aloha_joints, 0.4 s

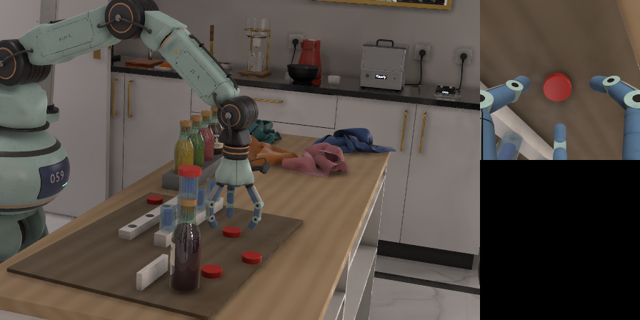R joints 10 58 67 0 51 57, 625 -115 50, 1 -1 -100, 38 -92 1, 84, tips 0 -50 147, 43 25 146, -43 25 147. Torso joints 319. Base. Camera 1070 -1643 604, -26 93 -25, 96 29 6
[0.177, 1.010, 1.166, 0.008, 0.885, 0.996, 0.59, 0.000, -0.050, 0.147, 0.043, 0.025, 0.146, -0.043, 0.025, 0.147, 0.319, 0.000, 0.000, 0.000]

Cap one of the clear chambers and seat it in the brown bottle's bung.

[0.169, 1.018, 1.155, 0.009, 0.900, 1.004, 0.59, 0.000, -0.050, 0.147, 0.043, 0.025, 0.146, -0.043, 0.025, 0.146, 0.319, 0.000, 0.000, 0.000]
